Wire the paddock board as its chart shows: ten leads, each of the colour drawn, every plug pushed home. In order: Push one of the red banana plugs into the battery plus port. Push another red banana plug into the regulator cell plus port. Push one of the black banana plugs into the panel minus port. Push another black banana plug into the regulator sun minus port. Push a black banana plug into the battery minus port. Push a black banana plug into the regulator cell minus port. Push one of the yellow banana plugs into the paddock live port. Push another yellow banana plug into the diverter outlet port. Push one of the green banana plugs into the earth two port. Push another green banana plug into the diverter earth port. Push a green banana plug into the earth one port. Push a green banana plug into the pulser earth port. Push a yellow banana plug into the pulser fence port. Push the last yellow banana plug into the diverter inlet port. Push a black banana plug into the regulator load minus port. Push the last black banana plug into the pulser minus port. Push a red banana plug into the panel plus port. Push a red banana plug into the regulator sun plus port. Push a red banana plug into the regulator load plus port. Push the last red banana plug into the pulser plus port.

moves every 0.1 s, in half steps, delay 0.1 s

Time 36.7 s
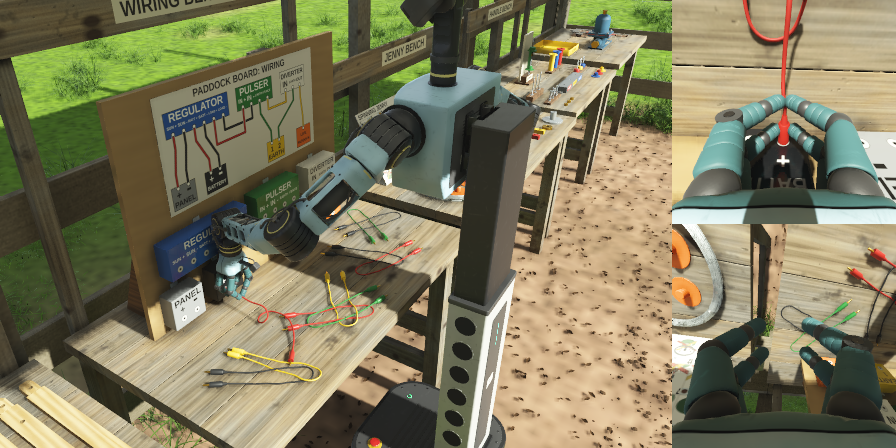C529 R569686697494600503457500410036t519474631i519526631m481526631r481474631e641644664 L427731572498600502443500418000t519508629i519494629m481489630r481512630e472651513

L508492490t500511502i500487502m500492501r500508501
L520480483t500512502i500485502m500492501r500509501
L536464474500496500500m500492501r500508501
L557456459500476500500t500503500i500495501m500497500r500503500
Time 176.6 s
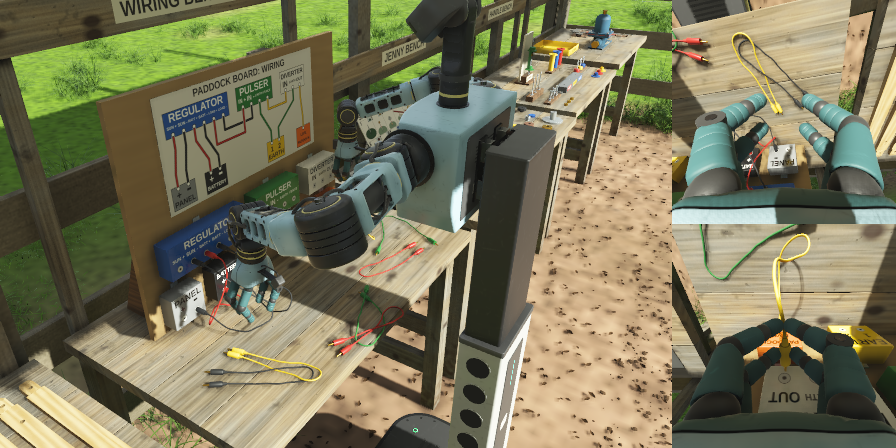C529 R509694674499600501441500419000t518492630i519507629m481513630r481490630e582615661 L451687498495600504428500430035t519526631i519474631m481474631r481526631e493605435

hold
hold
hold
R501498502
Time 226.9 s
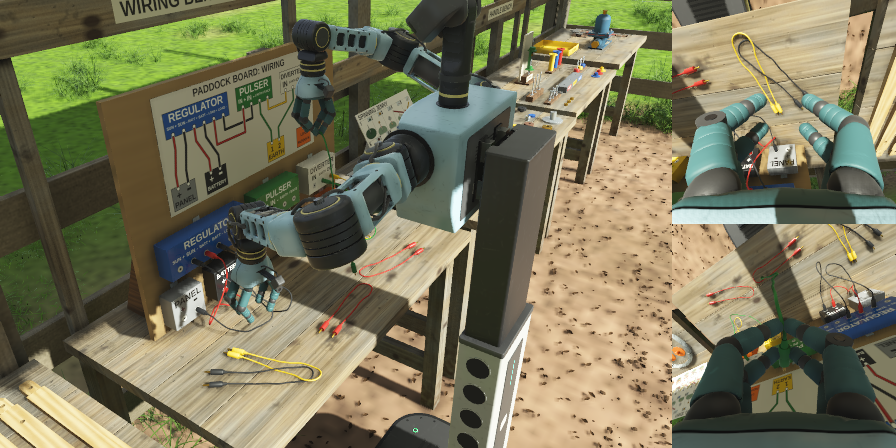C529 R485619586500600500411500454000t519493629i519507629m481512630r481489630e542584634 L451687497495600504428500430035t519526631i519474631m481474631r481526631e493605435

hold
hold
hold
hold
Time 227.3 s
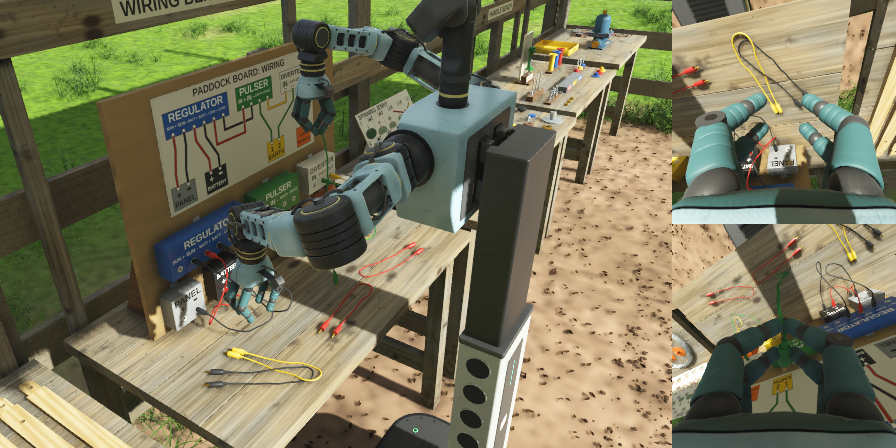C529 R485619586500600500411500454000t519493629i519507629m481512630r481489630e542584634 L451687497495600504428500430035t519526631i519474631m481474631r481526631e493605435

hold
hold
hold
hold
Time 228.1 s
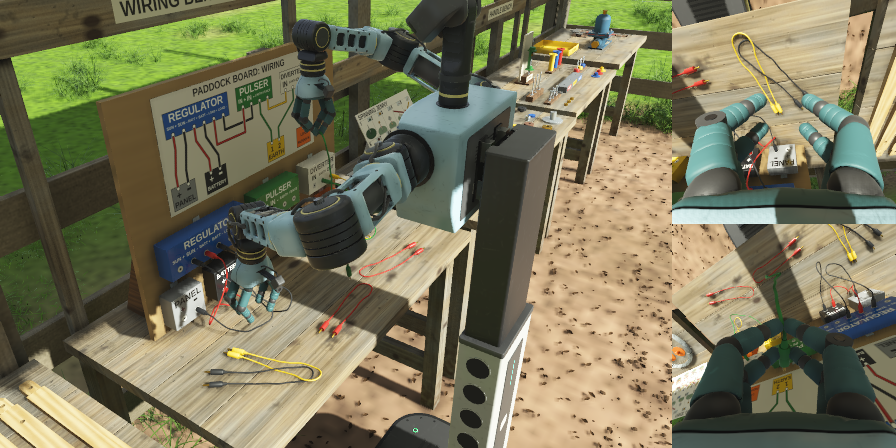C529 R485619586500600500411500454000t519493629i519507629m481512630r481489630e542584634 L451687497495600504428500430035t519526631i519474631m481474631r481526631e493605435

hold
hold
hold
hold
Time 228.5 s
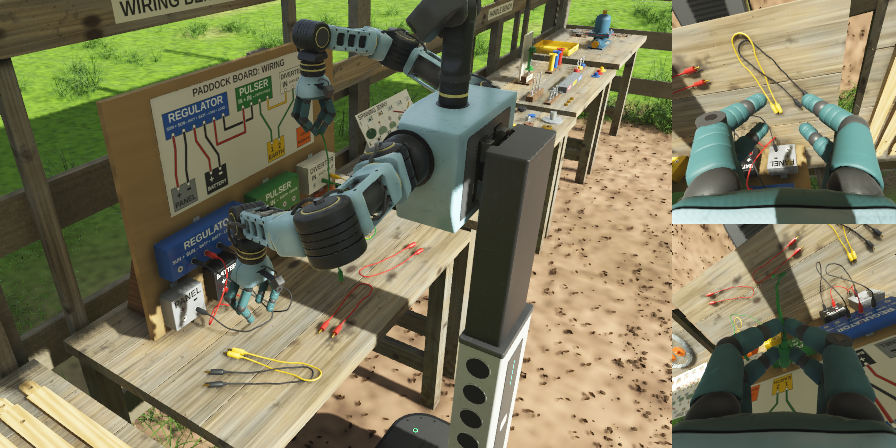C529 R485619586500600500411500454000t519493629i519507629m481512630r481489630e542584634 L451687497495600504428500430035t519526631i519474631m481474631r481526631e493605435

hold
hold
hold
hold
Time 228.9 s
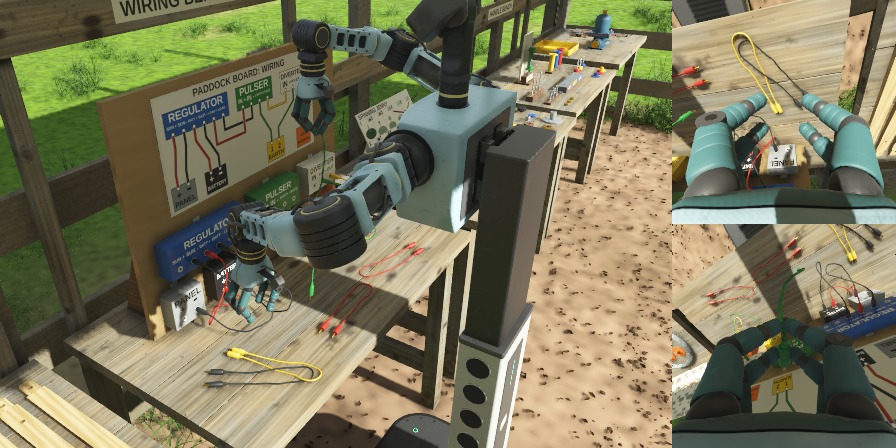C529 R485619586500600500411500454000t519493629i519507629m481512630r481489630e542584634 L451687497495600504428500430035t519526631i519474631m481474631r481526631e493605435

hold
hold
hold
hold
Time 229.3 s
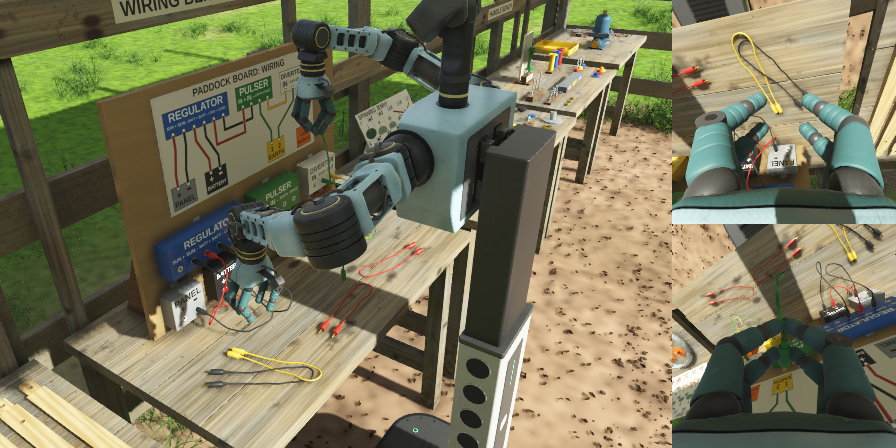C529 R485619586500600500411500454000t519493629i519507629m481512630r481489630e542584634 L451687497495600504428500430035t519526631i519474631m481474631r481526631e493605435

hold
hold
hold
hold
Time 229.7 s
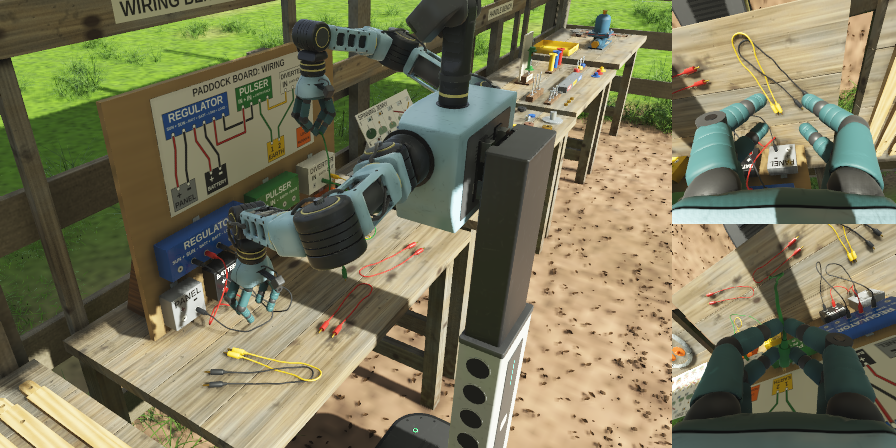C529 R485619586500600500411500454000t519493629i519507629m481512630r481489630e542584634 L451687497495600504428500430035t519526631i519474631m481474631r481526631e493605435

hold
hold
hold
hold
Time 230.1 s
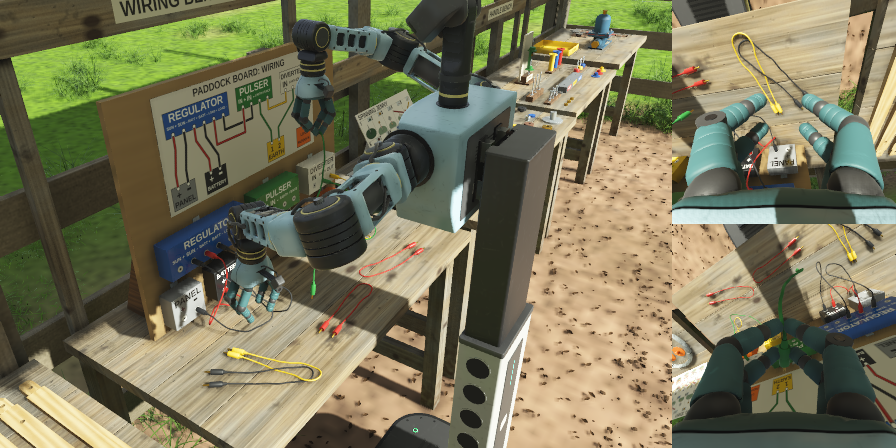C529 R485619586500600500411500454000t519493629i519507629m481512630r481489630e542584634 L451687497495600504428500430035t519526631i519474631m481474631r481526631e493605435

hold
hold
hold
hold
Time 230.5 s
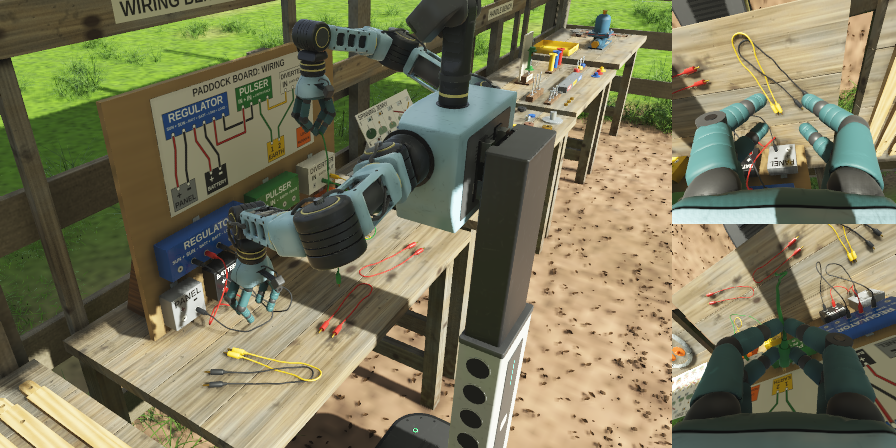C529 R485619586500600500411500454000t519493629i519507629m481512630r481489630e542584634 L451687497495600504428500430035t519526631i519474631m481474631r481526631e493605435

hold
hold
hold
hold
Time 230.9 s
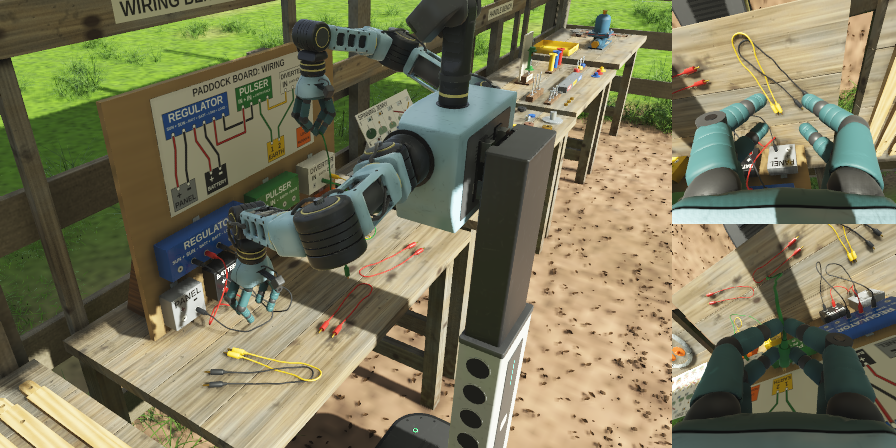C529 R485619586500600500411500454000t519493629i519507629m481512630r481489630e542584634 L451687497495600504428500430035t519526631i519474631m481474631r481526631e493605435

hold
hold
hold
hold
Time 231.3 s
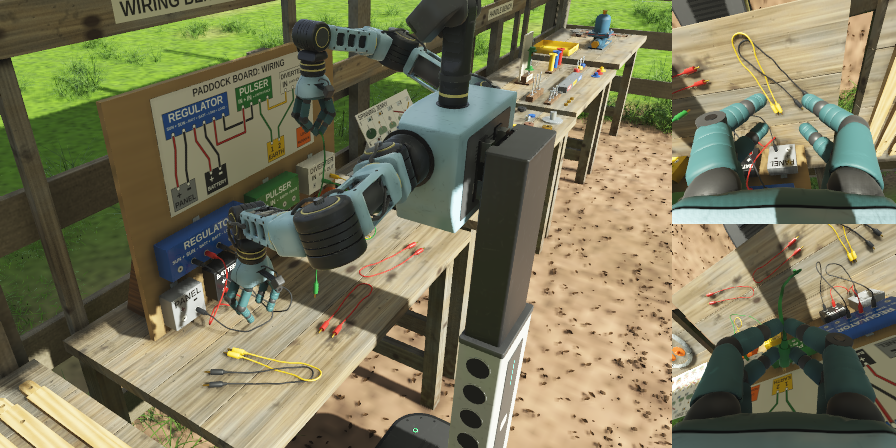C529 R485619586500600500411500454000t519493629i519507629m481512630r481489630e542584634 L451687497495600504428500430035t519526631i519474631m481474631r481526631e493605435

hold
hold
hold
hold
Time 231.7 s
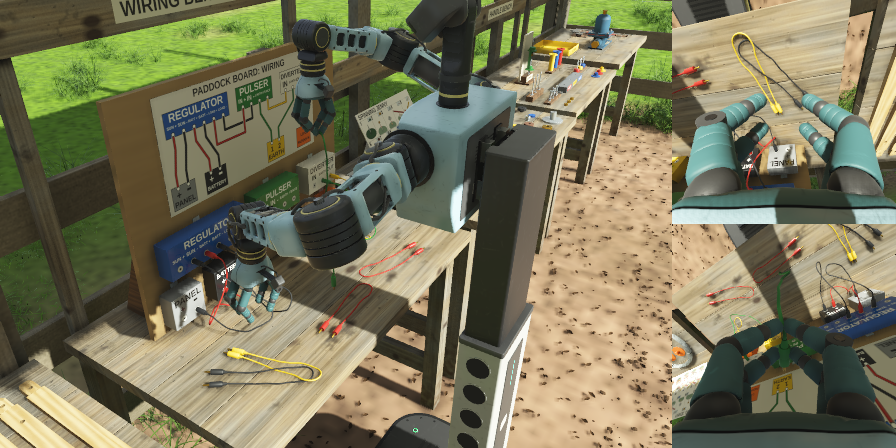C529 R485619586500600500411500454000t519493629i519507629m481512630r481489630e542584634 L451687497495600504428500430035t519526631i519474631m481474631r481526631e493605435

hold
hold
hold
hold
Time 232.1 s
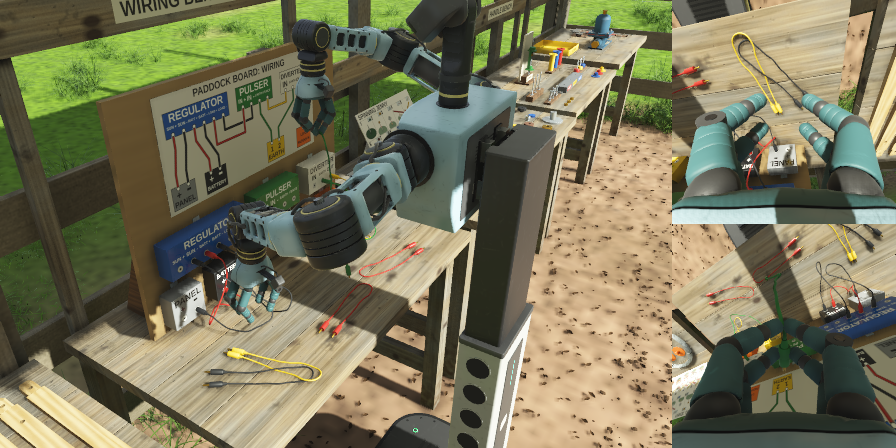C529 R485619586500600500411500454000t519493629i519507629m481512630r481489630e542584634 L451687497495600504428500430035t519526631i519474631m481474631r481526631e493605435

hold
hold
hold
hold
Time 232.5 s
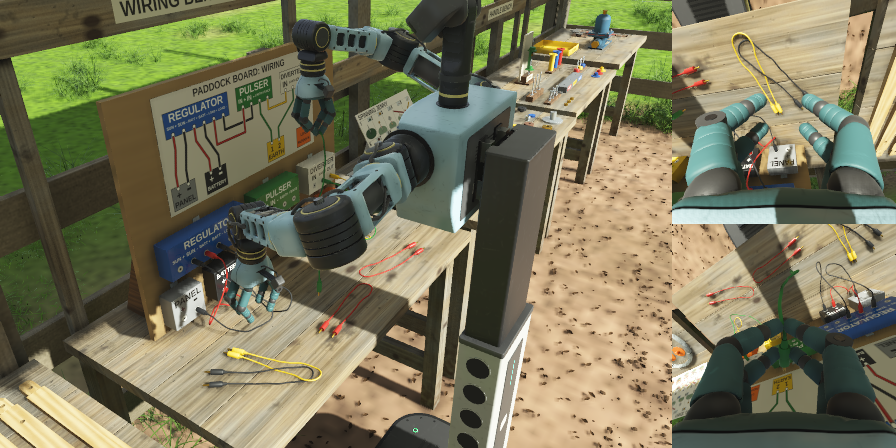C529 R485619586500600500411500454000t519493629i519507629m481512630r481489630e542584634 L451687497495600504428500430035t519526631i519474631m481474631r481526631e493605435

hold
hold
hold
hold
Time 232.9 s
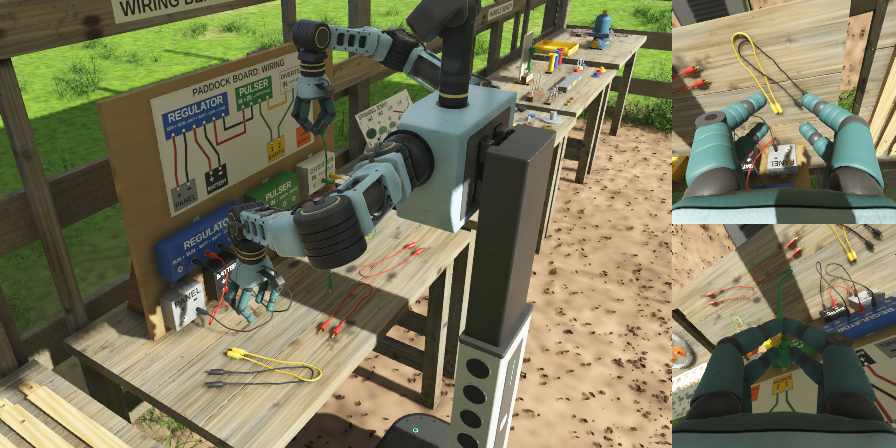C529 R485619586500600500411500454000t519493629i519507629m481512630r481489630e542584634 L451687497495600504428500430035t519526631i519474631m481474631r481526631e493605435

hold
hold
hold
hold
